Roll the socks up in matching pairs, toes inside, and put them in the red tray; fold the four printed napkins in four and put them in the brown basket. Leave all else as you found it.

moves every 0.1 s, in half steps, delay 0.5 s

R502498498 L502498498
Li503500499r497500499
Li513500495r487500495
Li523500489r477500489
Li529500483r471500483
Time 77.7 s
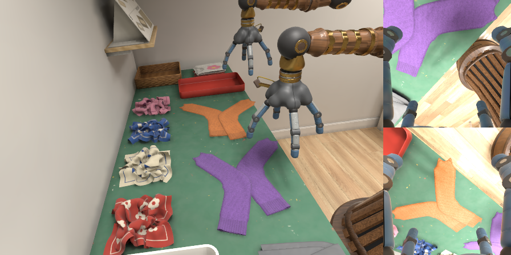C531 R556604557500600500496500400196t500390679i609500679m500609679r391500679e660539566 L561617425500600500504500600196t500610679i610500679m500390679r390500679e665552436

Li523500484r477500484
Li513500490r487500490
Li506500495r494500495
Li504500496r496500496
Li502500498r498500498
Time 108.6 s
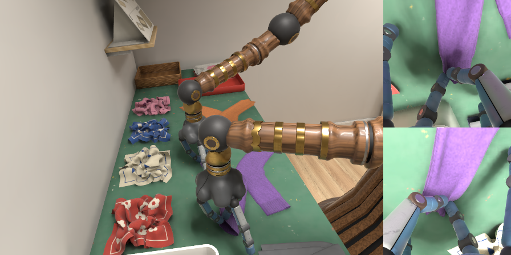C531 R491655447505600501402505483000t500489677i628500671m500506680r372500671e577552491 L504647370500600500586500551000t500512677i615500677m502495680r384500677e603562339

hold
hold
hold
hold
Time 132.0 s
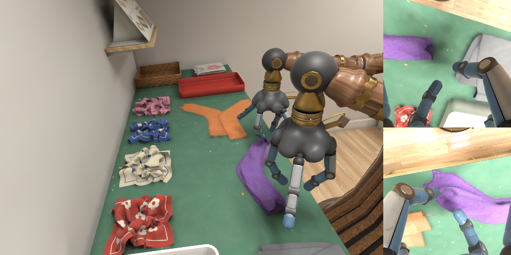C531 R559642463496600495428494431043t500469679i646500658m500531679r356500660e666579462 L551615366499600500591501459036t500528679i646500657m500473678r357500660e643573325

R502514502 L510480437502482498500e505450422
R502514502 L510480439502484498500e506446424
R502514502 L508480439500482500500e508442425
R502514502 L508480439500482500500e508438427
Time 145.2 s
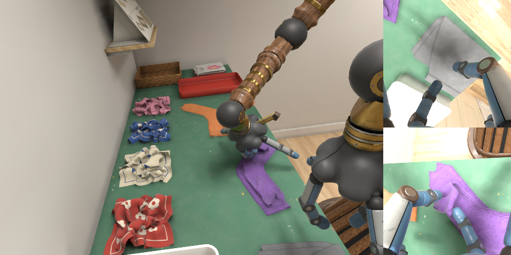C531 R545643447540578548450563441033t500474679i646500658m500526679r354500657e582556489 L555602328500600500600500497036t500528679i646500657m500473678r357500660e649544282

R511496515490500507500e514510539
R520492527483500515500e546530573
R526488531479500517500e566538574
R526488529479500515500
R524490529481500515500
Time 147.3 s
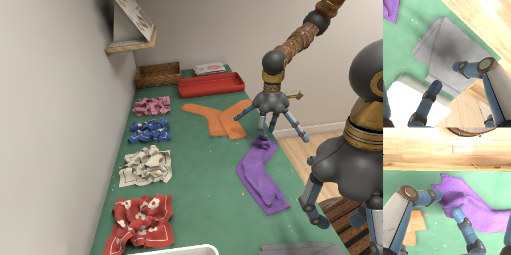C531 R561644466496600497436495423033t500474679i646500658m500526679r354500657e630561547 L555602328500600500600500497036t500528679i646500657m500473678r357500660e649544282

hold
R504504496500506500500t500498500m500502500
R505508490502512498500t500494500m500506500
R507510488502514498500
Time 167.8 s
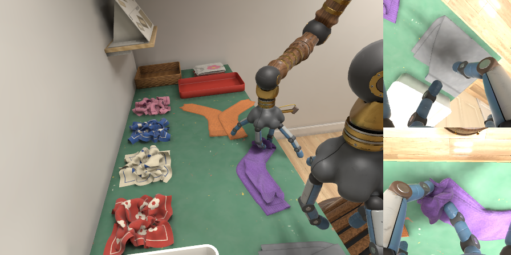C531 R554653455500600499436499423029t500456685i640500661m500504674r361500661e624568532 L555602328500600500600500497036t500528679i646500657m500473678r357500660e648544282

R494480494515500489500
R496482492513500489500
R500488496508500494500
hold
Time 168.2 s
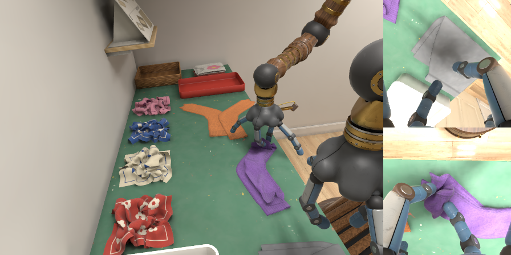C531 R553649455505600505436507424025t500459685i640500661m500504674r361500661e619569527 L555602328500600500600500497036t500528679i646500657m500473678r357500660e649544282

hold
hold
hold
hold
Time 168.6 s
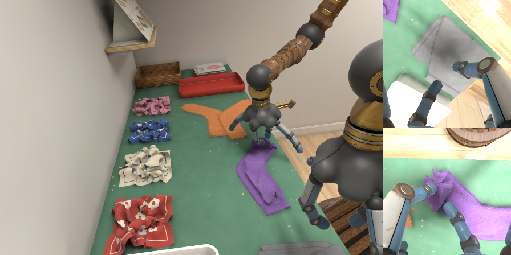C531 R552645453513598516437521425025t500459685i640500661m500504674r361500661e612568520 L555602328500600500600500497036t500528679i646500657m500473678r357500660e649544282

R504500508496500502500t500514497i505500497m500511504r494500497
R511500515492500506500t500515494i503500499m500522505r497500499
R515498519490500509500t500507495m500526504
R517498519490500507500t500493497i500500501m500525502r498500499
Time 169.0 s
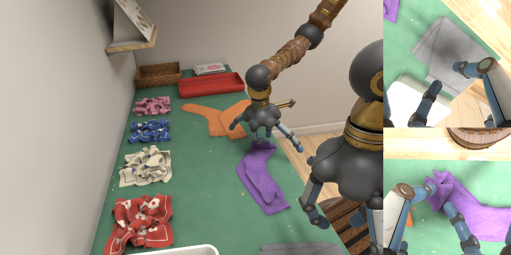C531 R552645453513598516437521425025t500459685i640500661m500504674r361500661e612568520 L555602328500600500600500497036t500528679i646500657m500473678r357500660e649544282

R515500519492500506500t500487499i502500499m500520501r498500499
R513500519492500506500r498500498
R513500517490500507500
R515502517490500507500
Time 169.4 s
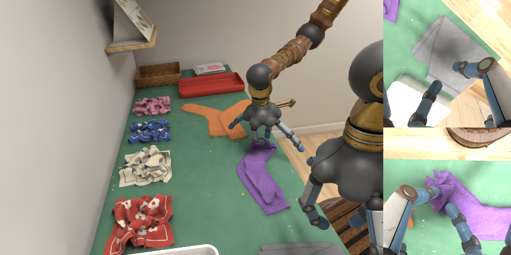C531 R553645455510599513436516424026t500472680i644500659m500517677r356500659e617569525 L555602328500600500600500497036t500528679i646500657m500473678r357500660e649544282

R511508511492500506500e527500516
R504516506494500504500r499500500
R502522502494500502500
R502522502494500504500
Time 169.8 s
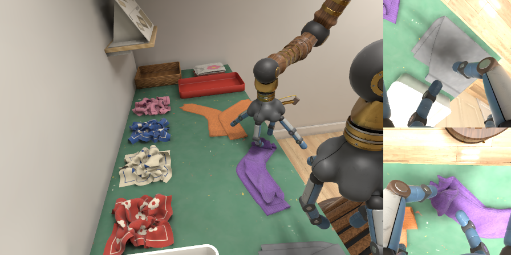C531 R556645459504600506436508424060t500460679i645500658m500540679r355500658e624568532 L555602328500600500600500497036t500528679i646500657m500473678r357500660e649544282

R502520502494500504500
R504520502494500504500
R502516502
R502510502
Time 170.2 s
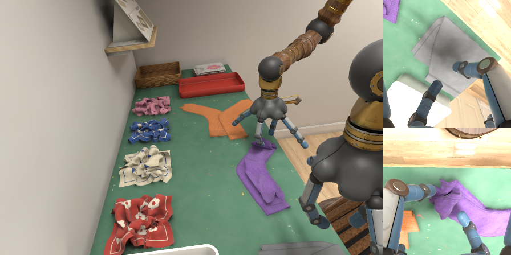C531 R558648460500600501436501423062t500459679i646500658m500541679r353500656e629568535 L555602328500600500600500497036t500528679i646500657m500473678r357500660e649544282

R502508500
R502508500
hold
hold
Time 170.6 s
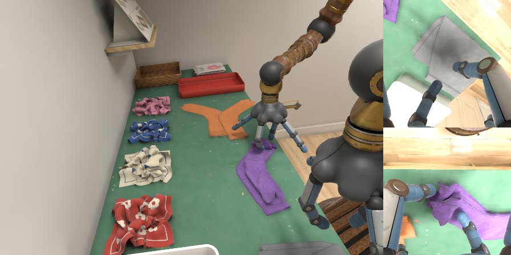C531 R558652460497600497436496423063t500459679i646500658m500541679r354500657e631567537 L555602328500600500600500497036t500528679i646500657m500473678r357500660e648544282

hold
Rt500504500m500495500
hold
Rt500504500m500495500
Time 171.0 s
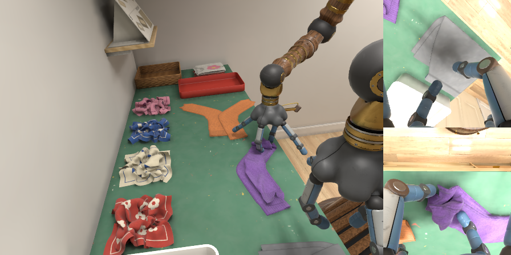C531 R558654460497600497436496423062t500459679i646500658m500541679r354500657e631568537 L555602328500600500600500497036t500528679i646500657m500473678r357500660e648544282

Rt500504500m500495500
Rt500504500m500495500
Rt500504500m500495500
Rt500504501m500494500
Rt500504500m500494499
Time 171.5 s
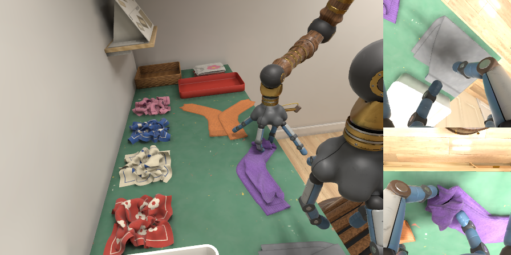C531 R558654460497600497436496423054t500463679i646500658m500536679r354500657e631568537 L555602328500600500600500497036t500528679i646500657m500473678r357500660e648544282

Rt500505500m500494499
Rt500506500m500494500
Rt500505500m500495500
Rt500505500m500495500
Rt500505500m500493499
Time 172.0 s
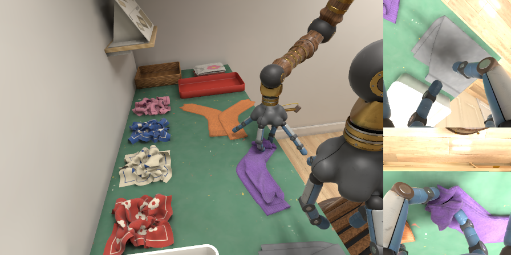C531 R558654460497600497436496423043t500469679i646500658m500531679r354500657e631568537 L555602328500600500600500497036t500528679i646500657m500473678r357500660e648544282

Rt500505500m500493499
Rt500505500m500494500
Rt500506500m500494500
Rt500506500m500494500
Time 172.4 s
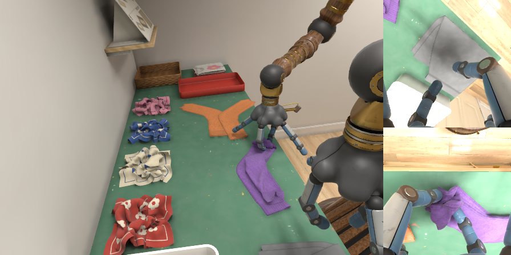C531 R558654460497600497436496423032t500475679i646500658m500526680r354500657e631568537 L555602328500600500600500497036t500528679i646500657m500473678r357500660e648544282

Rt500506500m500493499
Rt500506500m500492499
Rt500506499m500492498
Rt500507499m500492499
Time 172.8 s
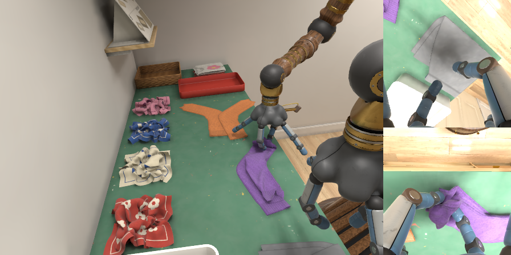C531 R558654460497600497436496423020t500481679i646500658m500520680r354500657e631568537 L555602328500600500600500497036t500528679i646500657m500473678r357500660e648544282

Rt500507499m500497499
Rt500507499
Rt500508495m500487493r501500501
Rt500519487i494500505m500470481r504500503
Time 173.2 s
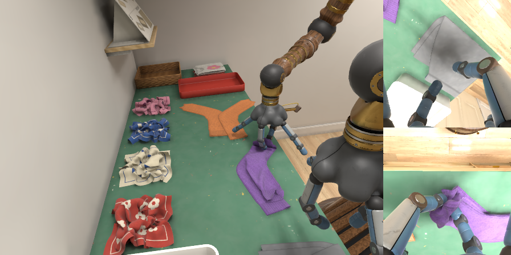C531 R558654460497600497436495423007t500488680i646500658m500515680r354500657e631568537 L555602328500600500600500497036t500528679i646500657m500473678r357500660e648544282

Rt500528478i492500506m500456467r508500506
Rt500532476i492500506m500454463r508500506
Ri492500506r508500506
Ri492500506m500456464r508500506
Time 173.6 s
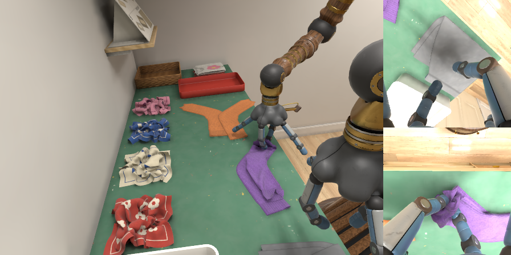C531 R558654460497600497436496423003t500492681i646500658m500514681r354500657e631568537 L555602328500600500600500497036t500528679i646500657m500473678r357500660e648544282

Ri492500505r508500505
Ri492500505r508500505
Ri492500505r508500505
R502502502i492500505r508500505
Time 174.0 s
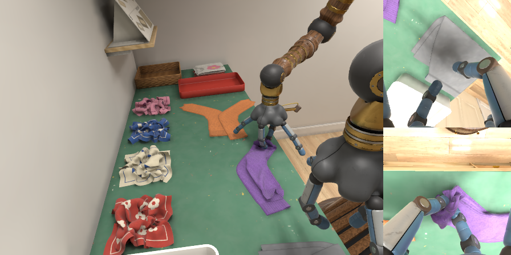C531 R558654460497600497436496423000t500492680i638500664m500511680r362500664e631568537 L555602328500600500600500497036t500528679i646500657m500473678r357500660e648544282

Ri491500505r509500505
Ri493500504r508500504
Ri495500502r506500503
Ri496500501r504500502
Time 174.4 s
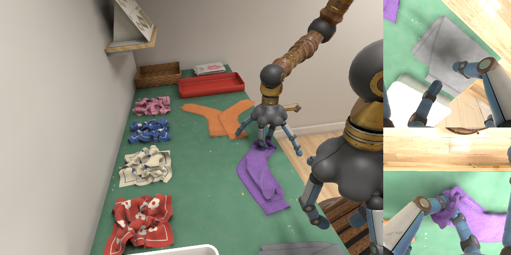C531 R558654460497600497436496423000t500492680i628500670m500511680r371500670e631568537 L555602328500600500600500497036t500528679i646500657m500473678r357500660e648544282

hold
hold
hold
hold
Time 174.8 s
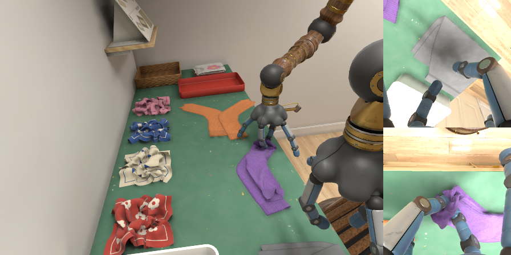C531 R558654460497600497436496423000t500492680i618500676m500511680r381500676e631568537 L555602328500600500600500497036t500528679i646500657m500473678r357500660e648544282

R502504502
hold
hold
R502502502498500500500
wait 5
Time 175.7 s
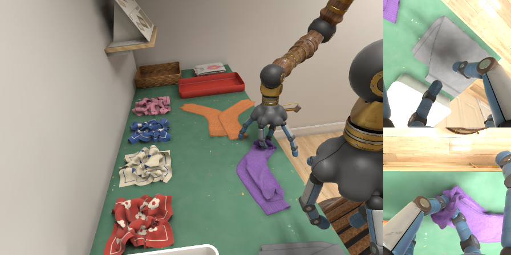C531 R558654460497600496436495424000t500492680i615500677m500511680r384500677e632568537 L555602328500600500600500497036t500528679i646500657m500473678r357500660e648544282

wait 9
R502498502502500500500
R502492502504500498500
R500490500504500498500
R500488500504500498500
R502486502504500498500
R502486502504500496500
R498486498508500494500
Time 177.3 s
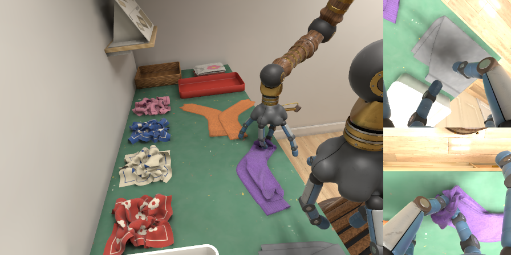C531 R558654460497600497436496424000t500492680i615500677m500511680r384500677e631568537 L555602328500600500600500497036t500528679i646500657m500473678r357500660e648544282

R496486494512500491500
R494486492512500491500
R496486492512500491500
R496484494513500489500
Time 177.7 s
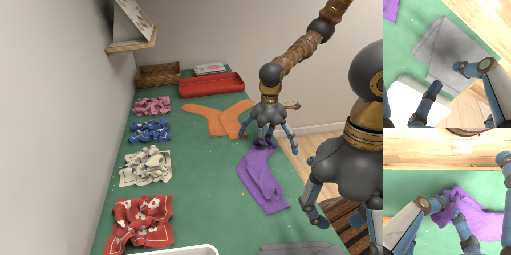C531 R558651460499600500436499423000t500492680i615500677m500511680r384500677e629568535 L555602328500600500600500497036t500528679i646500657m500473678r357500660e648544282

R496484494513500489500e467506458
R496486494514500491500
R498486492512500491500
hold
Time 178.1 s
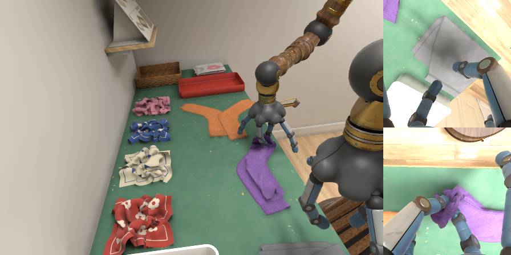C531 R556648459506600507436509424000t500492680i615500677m500511680r384500677e623569529 L555602328500600500600500497036t500528679i646500657m500473678r357500660e648544282

R500498500
R500498504502500500500
hold
R502500502
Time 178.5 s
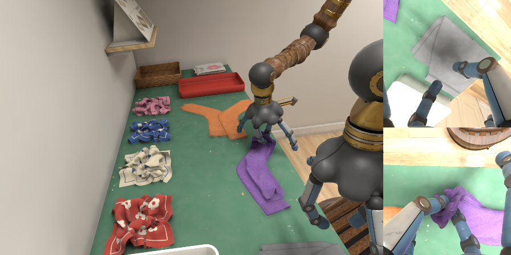C531 R555645458514598517437522425000t500492680i615500677m500511680r384500677e616570521 L555602328500600500600500497036t500528679i646500657m500473678r357500660e649544282

hold
hold
hold
hold
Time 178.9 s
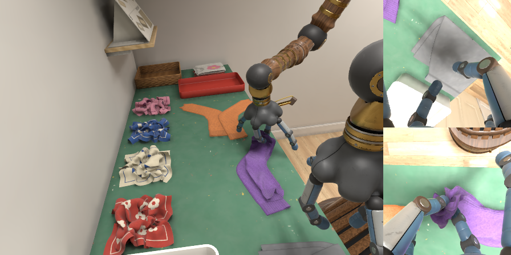C531 R555644457516597519437525426000t500492680i615500677m500511680r384500677e615570520 L555602328500600500600500497036t500528679i646500657m500473678r357500660e649544282

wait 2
R494500494508500494500e484504469
R489502489515500487500
R489504483519500485500
R485502483519498485500e418470461
R485502483519498485500e408458463
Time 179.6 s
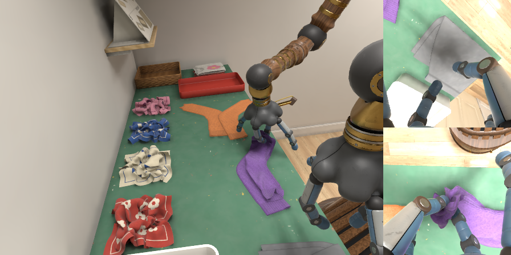C531 R555644457516597519437525426000t500492680i615500677m500511680r384500677e615570520 L555602328500600500600500497036t500528679i646500657m500473678r357500660e649544282

R485502485519500485500e409454453
R487502485515500487500e425458450
R487504487510500493500e448470461
R489508489506500496500e466480468
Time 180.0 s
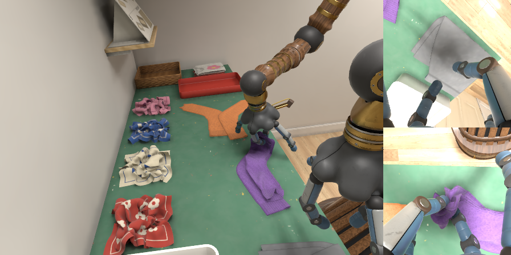C531 R553645455525592529441539429000t500491680i615500677m500511680r384500677e602567510 L555602328500600500600500497036t500528679i646500657m500473678r357500660e648544282

R491510490504502496500e474486467
R491510490504500498500
R489510491504500498500
R489510489504500496500
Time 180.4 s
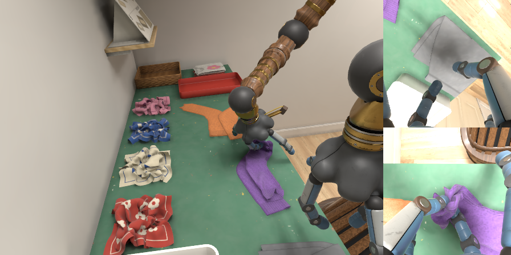C531 R550645451535584542446554435000t500491680i615500677m500511680r384500677e586558501 L555602328500600500600500497036t500528679i646500657m500473678r357500660e649544282

R491510488504500496500
R496508492498500502500
R498506500488500509500
R502506506483500513500
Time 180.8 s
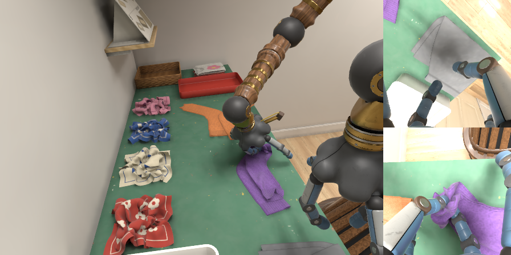C531 R547648449537581545448559438000t500491680i615500677m500511680r384500677e582556494 L555602328500600500600500497036t500528679i646500657m500473678r357500660e649544282

R504506506483500515500
R504504504487500511500
R502502502
R502500500498500502500
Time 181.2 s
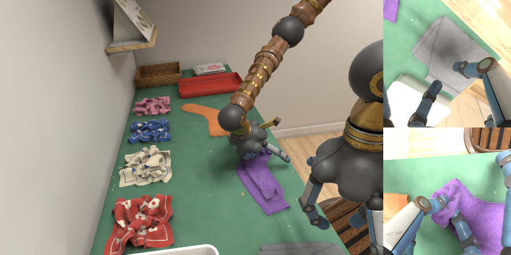C531 R545650446538581545448559438000t500491680i615500677m500511680r384500677e581556491 L555602327500600500600500497036t500528679i646500657m500473678r357500660e649544282

hold
hold
hold
hold
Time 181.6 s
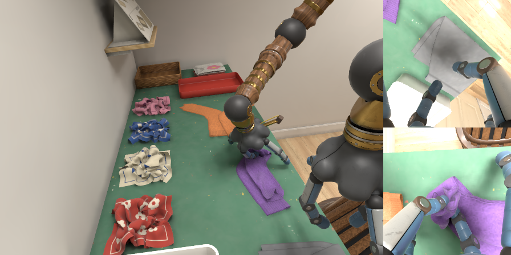C531 R545651447531588536443547433000t500491680i615500677m500511680r384500677e586559499 L555602328500600500600500497036t500528679i646500657m500473678r357500660e649544282

hold
hold
hold
R502500502492500506500
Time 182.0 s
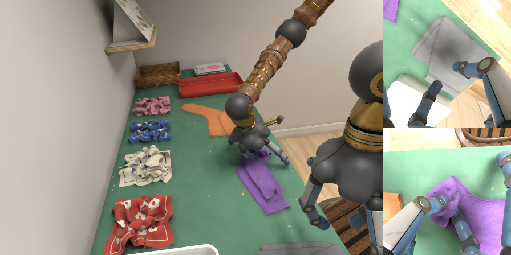C531 R545652446530588536443547433000t500491680i615500677m500511680r384500677e586559500 L555602328500600500600500497036t500528679i646500657m500473678r357500660e649544282

R504500504485500513500t500523482i506500498m500466473r495500497
R504500504483500515500t500500493i515500492m500492490r483500491
R502500502483500513500t500481498i522500487m500516498r483500490
R500500498483500513500t500478501i520500487m500523501r480500487
R498500498483500515500t500478503i514500490m500525504r485500489
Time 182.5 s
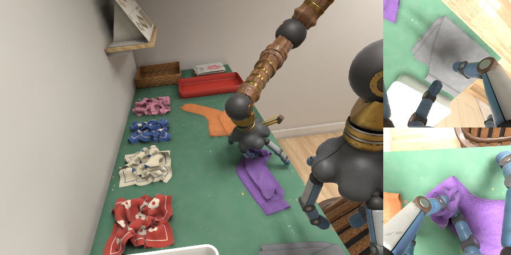C531 R545652446529589535443546432000t500491680i615500677m500511680r384500677e588560501 L555602328500600500600500497036t500528679i646500657m500473678r357500660e649544282

R500500500481500515500t500491501i510500493m500513502r488500490
R500498502481500515500t500499500i506500495m500504501e538508536
R500498500483500515500r497500497
R500498500483500513500
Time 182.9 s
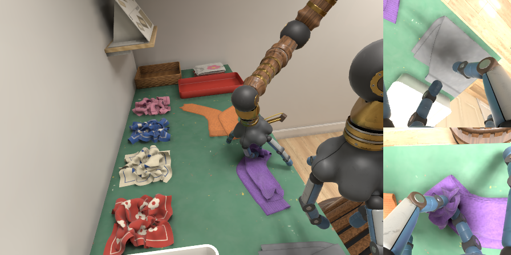C531 R545652446520595523439531427014t500481676i633500668m500515675r369500669e596563510 L555602328500600500600500497036t500528679i646500657m500473678r357500660e649544282

R502498500483500513500
R500498500483500515500m500499500
R500496500481500515500
R502496502481500515500
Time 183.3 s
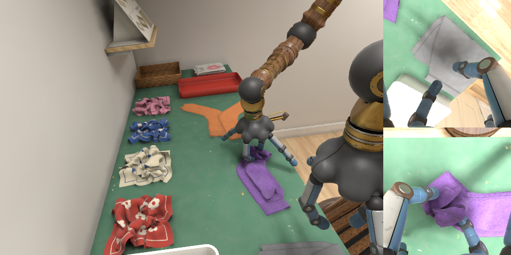C531 R544652445508599510436513424045t500467679i645500658m500532679r355500658e605566518 L555602328500600500600500497036t500528679i646500657m500473678r357500660e649544282

R502494502483500515500
R502494500485500513500
R502496500488500507500
hold
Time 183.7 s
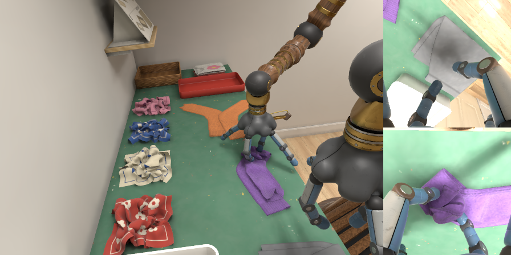C531 R543652444497600497436496423044t500468679i646500658m500532679r354500657e615568525 L555602328500600500600500497036t500528679i646500657m500473678r357500660e649544282

R500498502
hold
hold
hold
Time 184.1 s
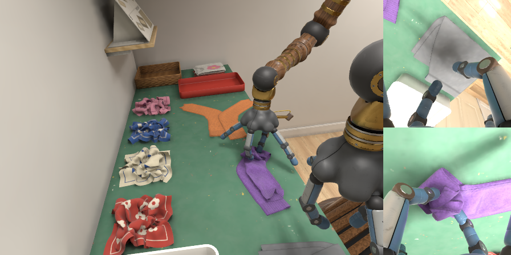C531 R543651443487598485437480425044t500468679i646500658m500532679r354500657e623568530 L555602328500600500600500497036t500528679i646500657m500473678r357500660e649544282

R502502502
R502504502
R502506502
R500506502
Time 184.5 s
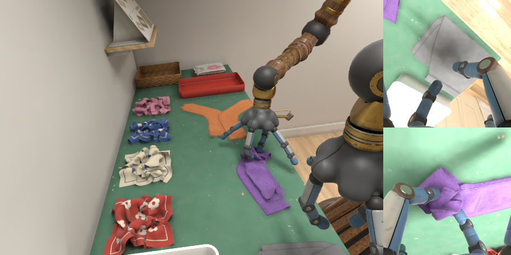C531 R543651443487598484437479425044t500468679i646500658m500532679r354500657e623568530 L555602328500600500600500497036t500528679i646500657m500473678r357500660e649544282

R500506502
R502504502
R502504502500500502500
hold
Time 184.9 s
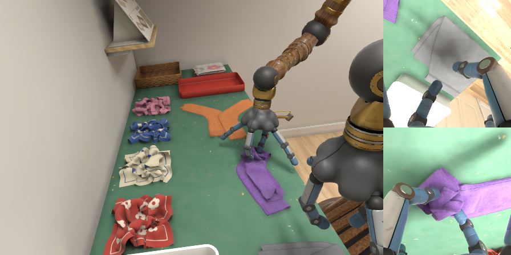C531 R543651443487598484437479425044t500468679i646500658m500532679r354500657e623568530 L555602328500600500600500497036t500528679i646500657m500473678r357500660e649544282

Rt500498501
hold
Rt500497502
hold
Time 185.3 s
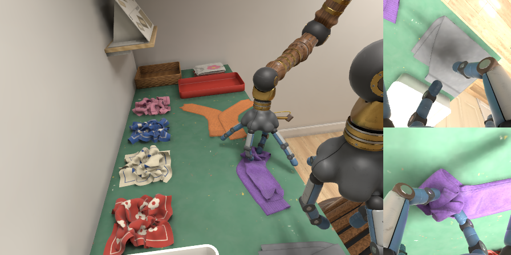C531 R543652443487598484437480425043t500470678i646500658m500532679r354500657e623568530 L555602328500600500600500497036t500528679i646500657m500473678r357500660e649544282

hold
R500496500
R500490500
R500488502t500497501
R502484502
R502482502t500499500
R502482502t500502499
